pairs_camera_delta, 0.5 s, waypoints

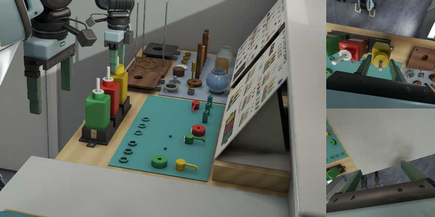R -213 -26 978, -7 90 42, -30 39 -87, 110. L -143 -135 1587, -6 90 43, 26 -40 88, 50. Base. Camera 717, 6 -90 -43

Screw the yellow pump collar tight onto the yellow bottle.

R: position x=+0 y=+0 z=+0 | L: position x=+0 y=+0 z=+0 rotation rx=+4.3 ry=-59.9 rz=-28.3 | base forward=+0 left=+0 turn_left=+0.0
